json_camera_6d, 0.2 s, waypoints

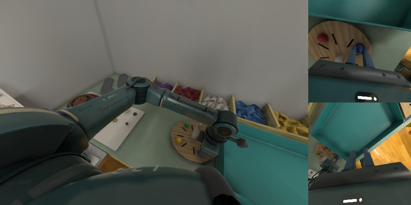R 466 128 199, -1 74 68, 56 57 -61, 24. L 213 214 452, 0 73 68, -53 58 -62, 20. Base. Head 26 43. Camera 1330, 0 -73 -68
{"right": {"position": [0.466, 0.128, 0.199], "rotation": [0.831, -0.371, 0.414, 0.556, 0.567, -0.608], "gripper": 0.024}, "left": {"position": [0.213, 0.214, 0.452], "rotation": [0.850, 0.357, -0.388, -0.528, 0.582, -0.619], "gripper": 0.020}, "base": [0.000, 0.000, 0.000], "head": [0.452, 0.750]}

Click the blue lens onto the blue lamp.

{"right": {"position": [0.465, 0.127, 0.199], "rotation": [0.827, -0.378, 0.416, 0.562, 0.566, -0.603], "gripper": 0.024}, "left": {"position": [0.214, 0.224, 0.461], "rotation": [0.853, 0.357, -0.381, -0.523, 0.583, -0.622], "gripper": 0.000}, "base": [0.000, -0.001, 0.000], "head": [0.450, 0.747]}
